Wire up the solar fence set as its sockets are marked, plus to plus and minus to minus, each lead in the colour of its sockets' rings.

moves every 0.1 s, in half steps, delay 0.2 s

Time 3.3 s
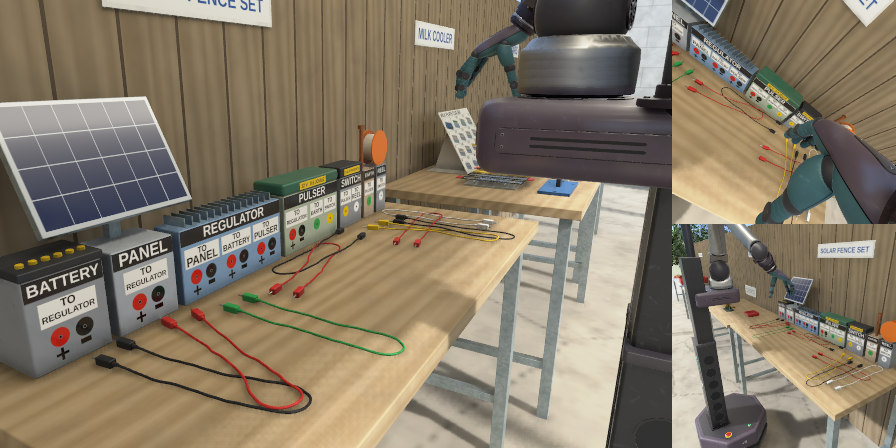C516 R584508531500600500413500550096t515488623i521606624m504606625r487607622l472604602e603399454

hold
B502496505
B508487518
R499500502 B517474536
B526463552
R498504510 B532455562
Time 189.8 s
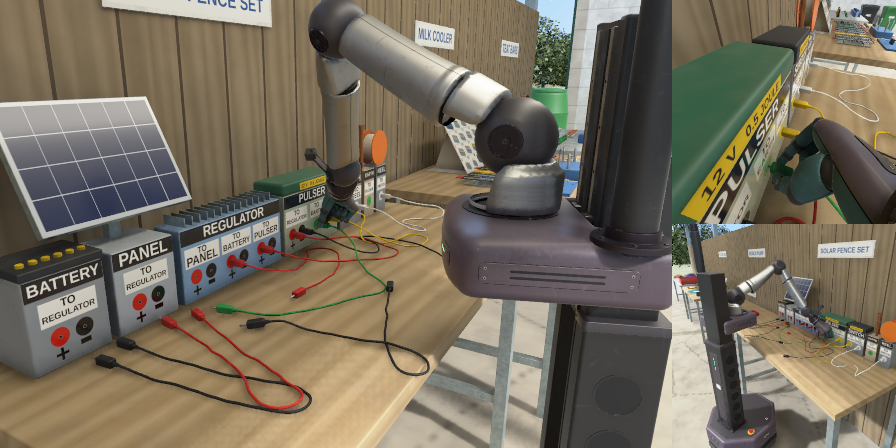C516 R496590578453584527551501586002t513535624i516558625m507545562r490543556l478542551e506480484

Rt507525490i502472486
hold
R487498500t509525490i505473487
hold
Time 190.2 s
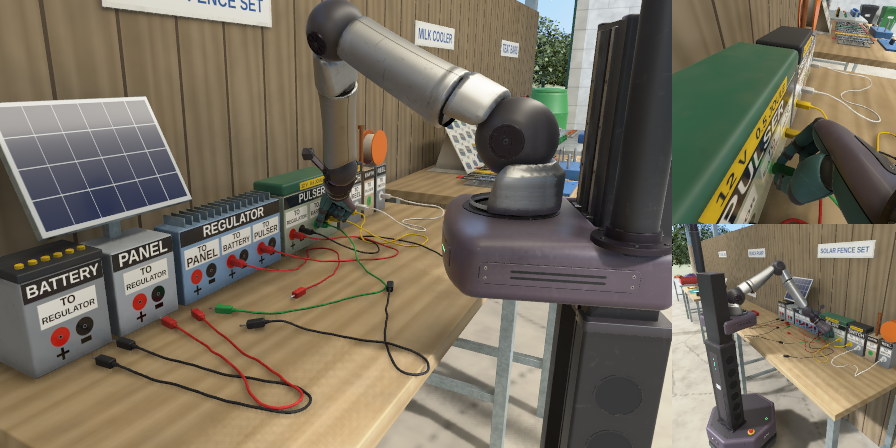C516 R495590578453584527551501586001t511536623i516558625m507545562r490543556l478542551e505481483

hold
R493498498t505513496i503486495
R498498494t500499500i501500500
R502498493t500498500i500502500
R507496492t500495500i499503499
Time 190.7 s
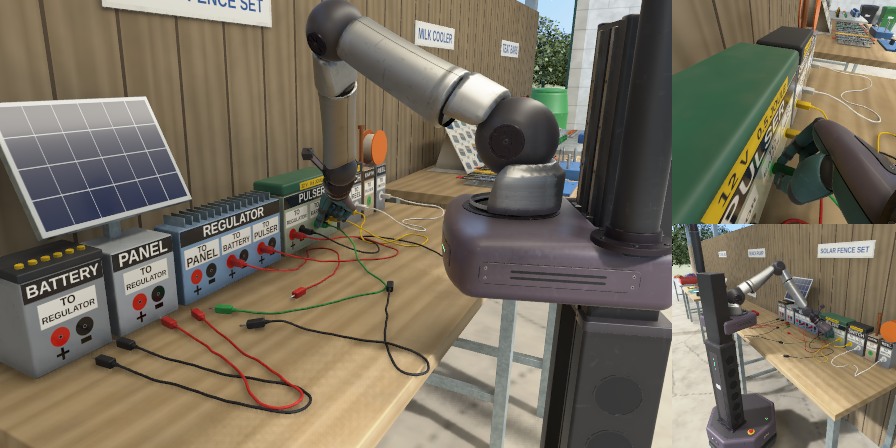C516 R494590578453584527551501586001t511536623i516558625m507545562r490543556l478542551e505481483

R512496493t501492500i499506499m500500502r500499502l500499501
R518492491t502493501i499505499m500499507r500500504l500499504
R524488489t503496501m500499505r500499504l500499503
R534482481i500501500m500499507r500497504l501499505
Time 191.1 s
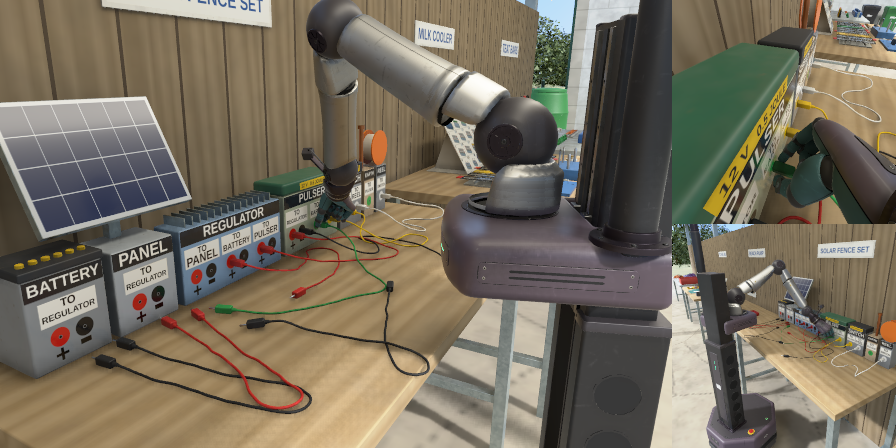C516 R494590577453584527550501587009t511531623i515565625m507545563r490543557l478541551e506479483

R559476468t502499500i500499500m499500505r500497504l500500503
R588474456500498500500m499500505r500498504l500500503
R595478455500490500500r500500502
R587486462500478500500m500500502r500500502e587448546
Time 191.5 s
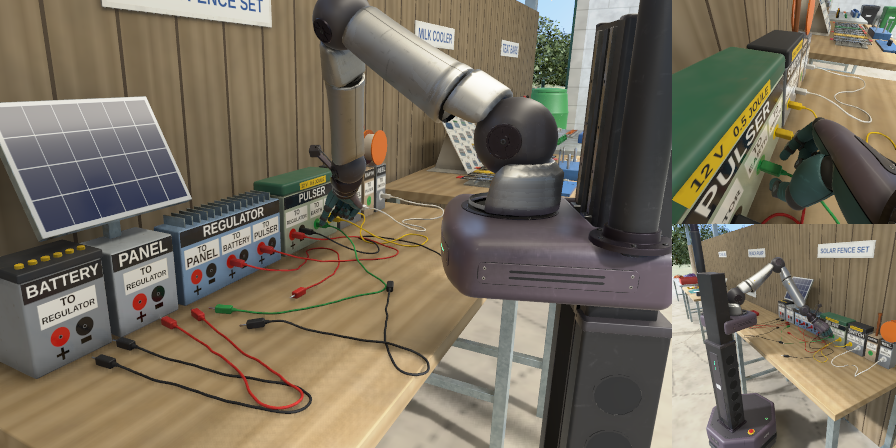C516 R500588574453584527550501586014t514527624i515568625m507543571r490540562l478540557e509475483

R567492472500466500500l501500501
R554494478498458501500r500501501
R545496482500454503500r500501501
R543496484500452503500l500499501
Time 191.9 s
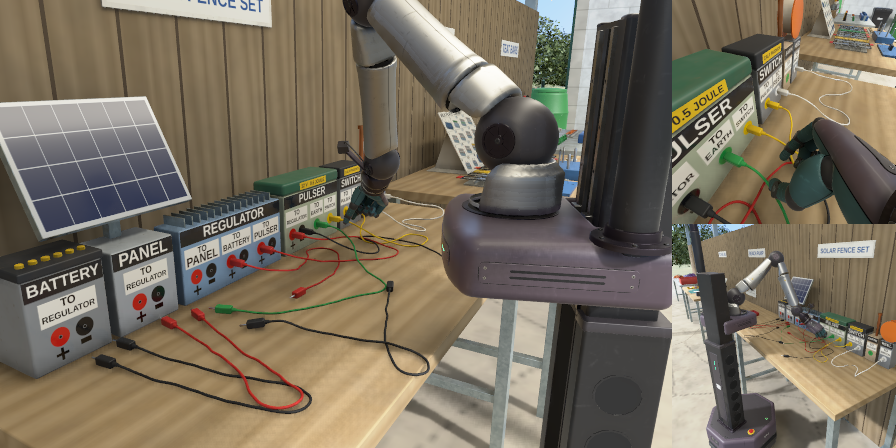C516 R515585568450584522541500591014t515526624i515568625m506543574r490539565l478540558e523465490

R542498485500450503500
R542496485498450501500
R542496485498450501500
R542498485498452501500e569506529
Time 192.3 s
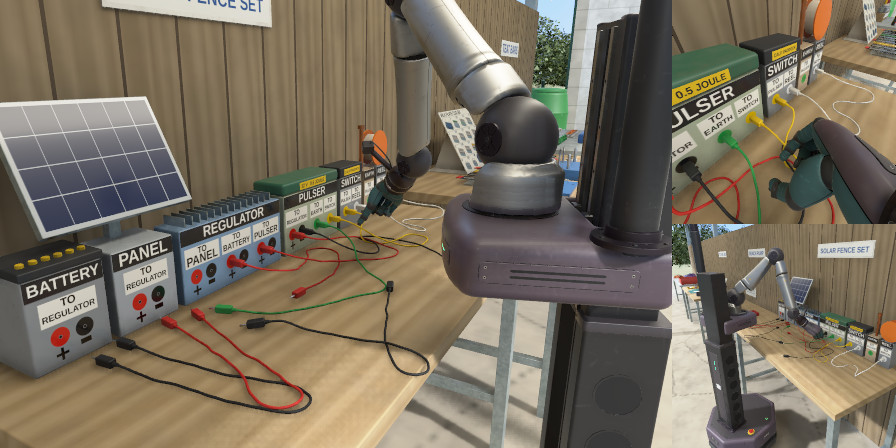C516 R522584564446584508515501599014t515526624i515568625m506543574r490540566l478539560e541462500

R542498485500452500500
R542500485498452501500
R542498485498450501500
R542498485498450501500
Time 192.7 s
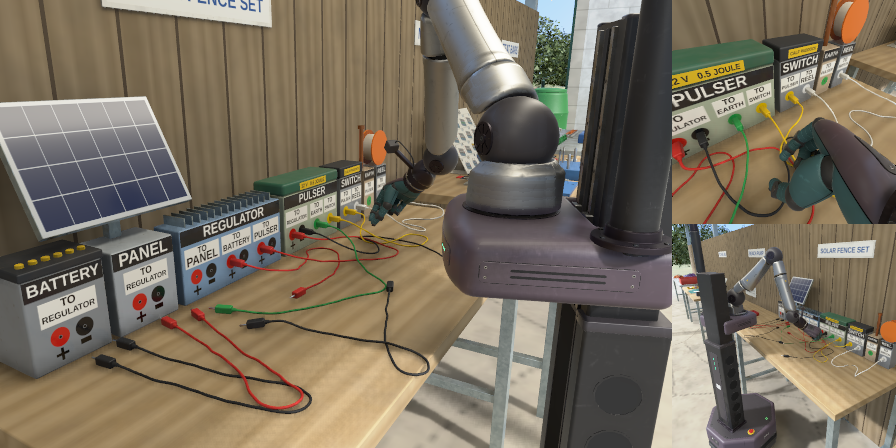C516 R529584562445583492486501599014t515526624i515568625m506543574r490540566l478539560e554462505

R540498483500452500500
R539498482500452500500
R539498482498452501500
R539500482498452501500
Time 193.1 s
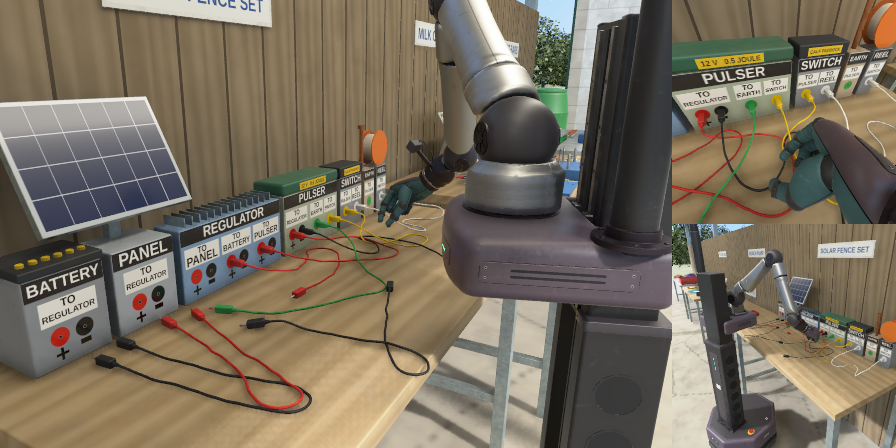C516 R536584559450583476459501591014t515526624i515568625m506543574r490540566l478539560e561465509

R538498483498452501500
R538498483498452501500
R536498484500452503500
R536500484500452503500
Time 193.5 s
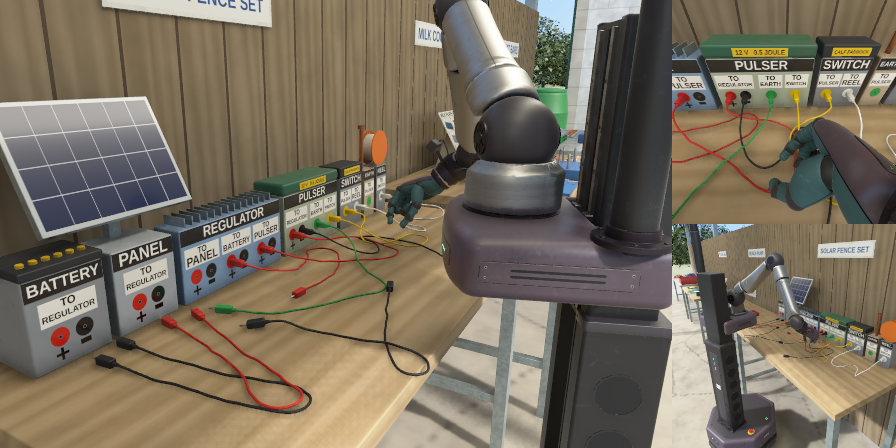C516 R542584556457583464437502578014t515526624i515568625m506543574r490540566l478539560e563470512

R536500484501452502500
R538500483500452500500
R536502481500452500500
R536502481498452501500
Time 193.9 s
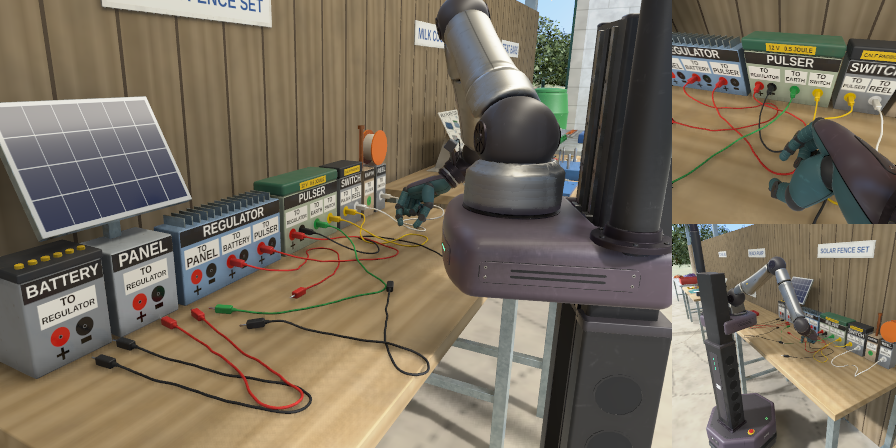C516 R549584553470582452416501554014t515526624i515568625m506543574r490540566l478539560e565475516

R535504483498452501500
R535506483498452501500e505532516
R535508483500452500500e504530515
R535508483500452500500
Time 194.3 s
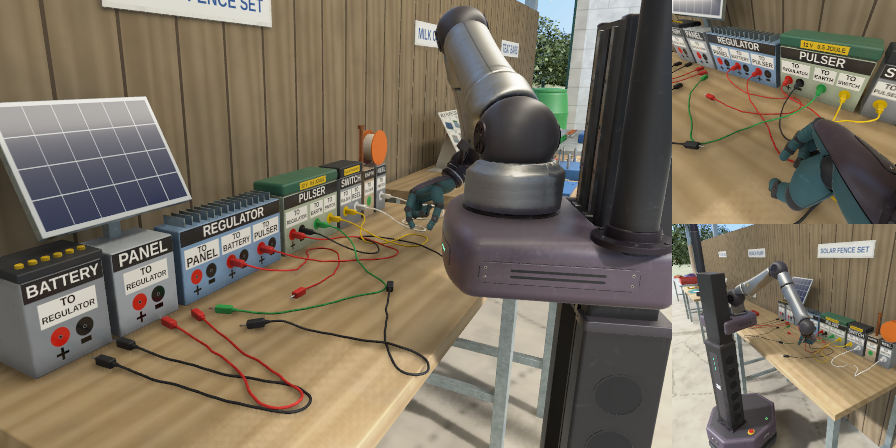C516 R556584550484582445404500528014t515526624i515568625m506543574r490540566l478539560e566480519

R533510481500452500500
R533510481498452501500
R533512481498458501500
R533514484498466501500
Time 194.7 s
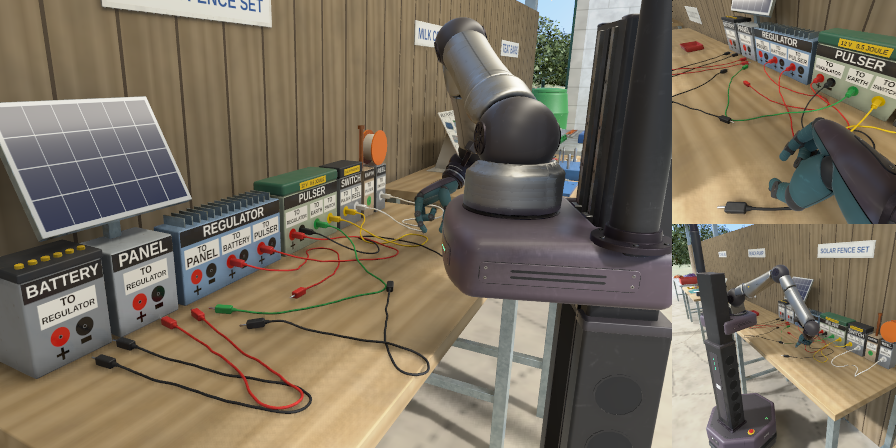C516 R563586547500582443400500500014t515526624i515568625m506543574r490540566l478539560e566485521

R532514482500480500500
R529512485500490500500
R521508488
hold
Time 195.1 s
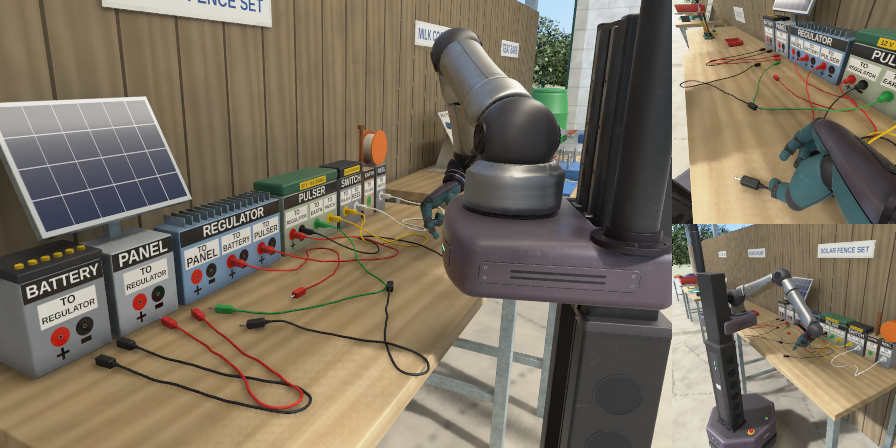C516 R569588544512581443402499479014t515526624i515568625m506543574r490540566l478539560e565489523

hold
hold
hold
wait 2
R498500497
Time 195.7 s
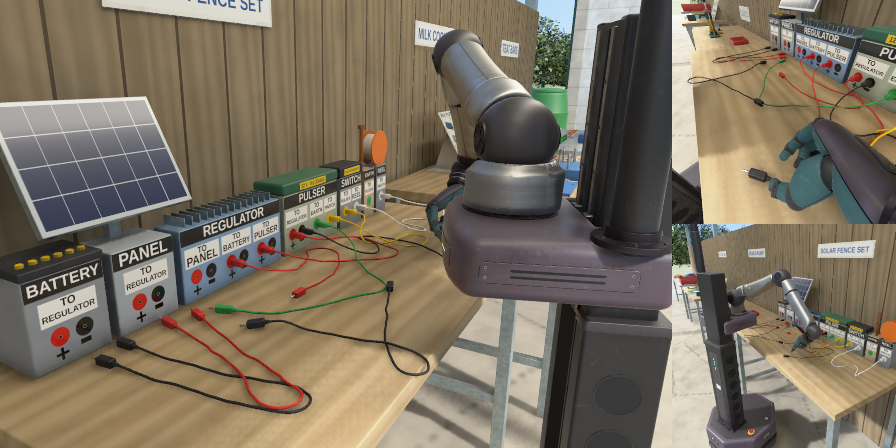C516 R571589543513581443403500478014t515526624i515568625m506543574r490540566l478539560e565489523

hold
hold
R499498498
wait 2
R503504485
R506512469
R511528453e505492496
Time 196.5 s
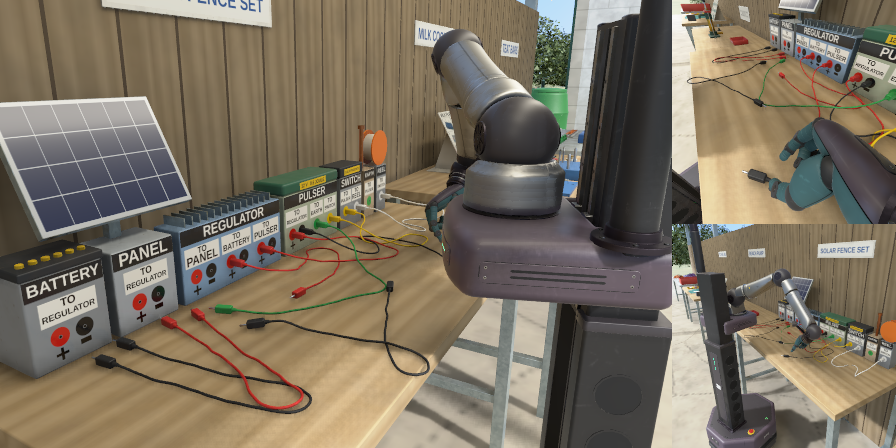C516 R571589543513581443403500478014t515526624i515568625m506543574r490540566l478539560e565489523

R513540446503498500500
R510550458
R506550475
R501540489
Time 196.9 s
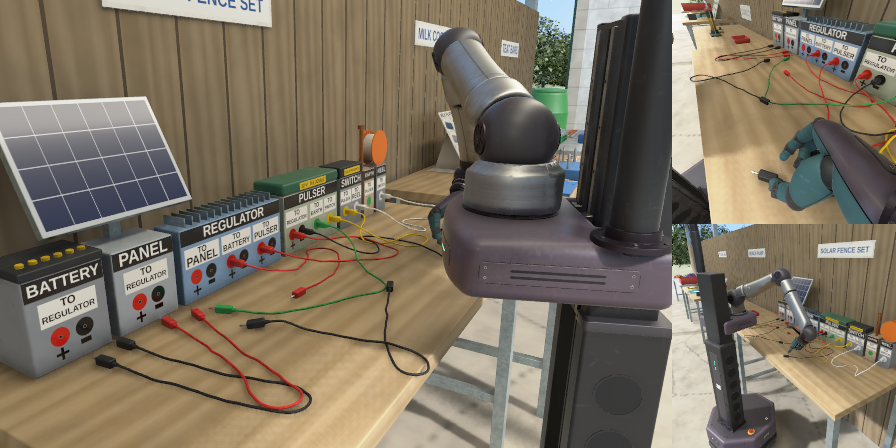C516 R572592538513581443403500478014t515526624i515568625m506543574r490540566l478539560e566488523

R502526496
hold
hold
hold
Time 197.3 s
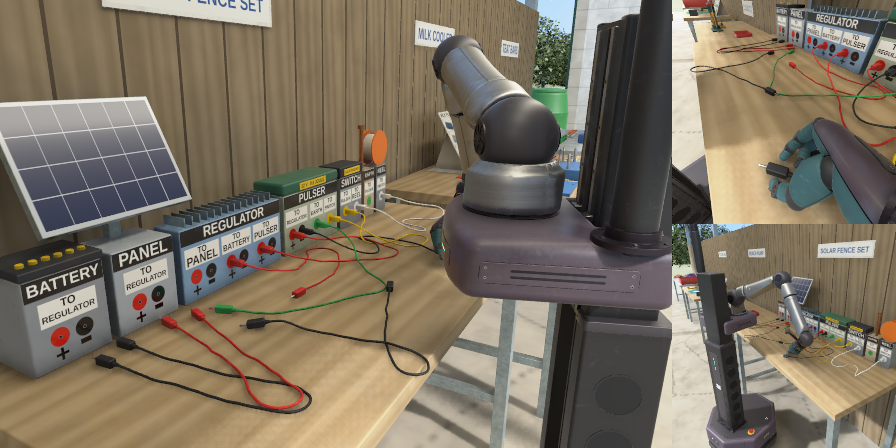C516 R573600534513582444403500477014t515526624i515568625m506543574r490540566l478539560e566492524

Rt500504500i500496500
hold
Rt500504500i500496500
Rt500503500i500496500
Rt500503500i500496500
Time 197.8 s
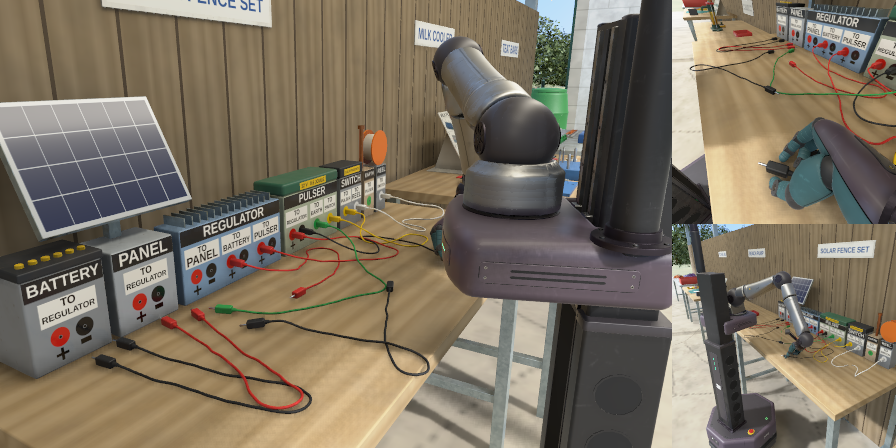C516 R573601534513582444403500477010t515529624i515565625m506543574r490540566l478539560e566493524

Rt500503500i501496500
Rt500503500i501496500
Rt499504500i500495500
Rt500503499i500497499
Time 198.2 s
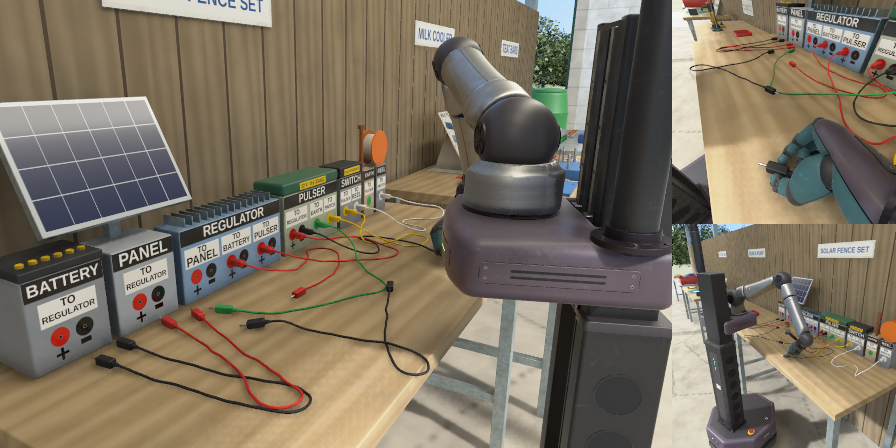C516 R573601534513582444403500477005t515532624i515561625m506543574r490540566l478539560e566493524

Rt501510497i502490496m500500498r500500498l501500498
Rt502517494i503483493m500500497r500500497
Rt502519493i503482493m500500497r500500497l501501497
R499496498t502519493i503482493m500500497r500500497
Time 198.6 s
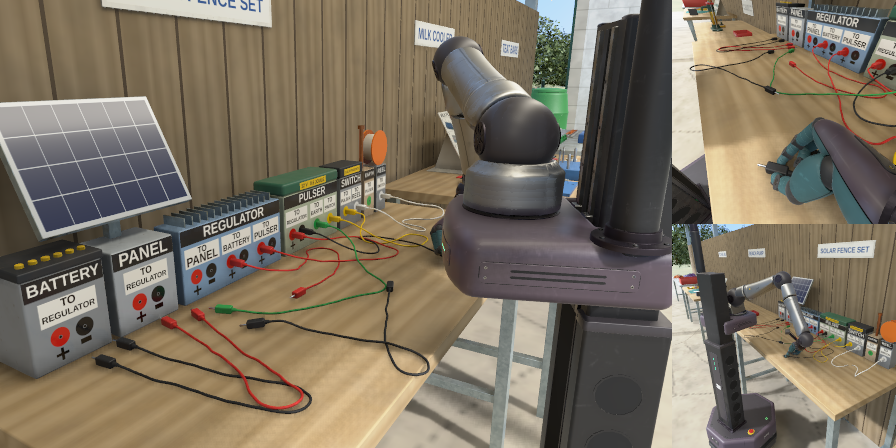C516 R573601534513582444403500477002t515534624i516558625m506544573r490540565l479539559e566493524

R499486498m500500497r500500497l501500498
R496470498m500500497r500500497l500500498
R490450497500506500500m500500497r500500497l500500498
R483436498500512500500e498448478
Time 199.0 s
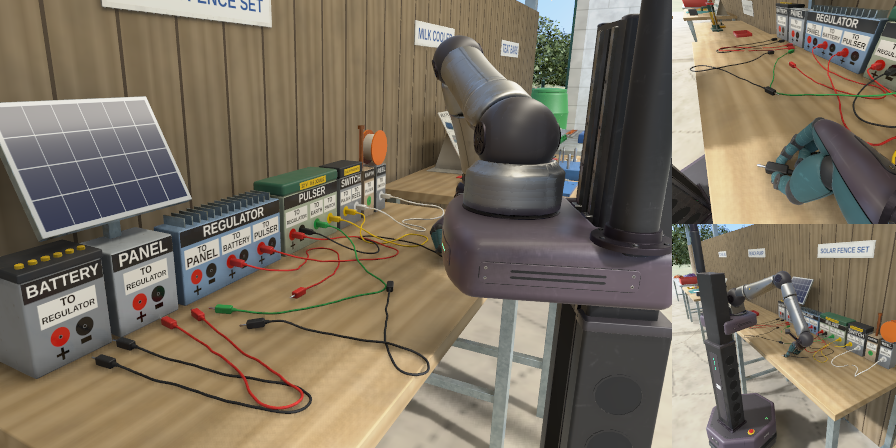C516 R573600534513582444403500477001t515535624i517558625m506544569r490540561l479540556e566492524

R478436497500524500500m500500497r500501497l500501498e504442476
R476442496500536500500e510444474
R471452495499544498500m500500497l500501498e510448474
R463460496500548500500
